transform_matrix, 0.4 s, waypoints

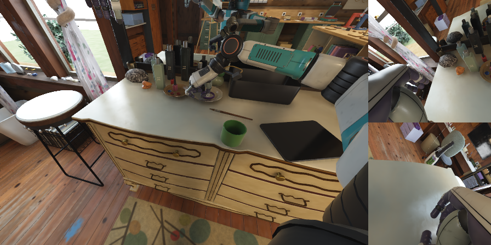R 531 -343 952, 20 -5 -98, 31 95 1, 9, tips 18 27 104, 17 68 105, 7 35 85, -9 31 77, -18 33 69. L 578 -105 1238, 0 0 -100, -100 0 0, 93, tips 15 10 122, 21 -103 119, 4 -105 123, -13 -106 119, -28 -102 98. Camera 132 -42 1262, 63 -37 -68, -51 -86 0
right matrix: -0.932 0.305 0.198 0.531 0.301 0.952 -0.052 -0.343 -0.204 0.011 -0.979 0.952; gripper: 0.009; thumb: 0.018 0.027 0.104; index: 0.017 0.068 0.105; middle: 0.007 0.035 0.085; ring: -0.009 0.031 0.077; little: -0.018 0.033 0.069
left matrix: 0.000 -1.000 0.000 0.578 -1.000 0.000 0.000 -0.105 0.000 0.000 -1.000 1.238; gripper: 0.093; thumb: 0.015 0.010 0.122; index: 0.021 -0.103 0.119; middle: 0.004 -0.105 0.123; ring: -0.013 -0.106 0.119; little: -0.028 -0.102 0.098

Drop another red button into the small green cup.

right matrix: -0.931 -0.039 0.364 0.684 -0.031 0.999 0.027 -0.336 -0.365 0.014 -0.931 0.916; gripper: 0.010; thumb: 0.017 0.027 0.104; index: 0.018 0.069 0.105; middle: 0.006 0.036 0.087; ring: -0.009 0.031 0.078; little: -0.018 0.033 0.071
left matrix: -0.001 -1.000 -0.001 0.577 -1.000 0.001 0.000 -0.105 0.000 0.001 -1.000 1.238
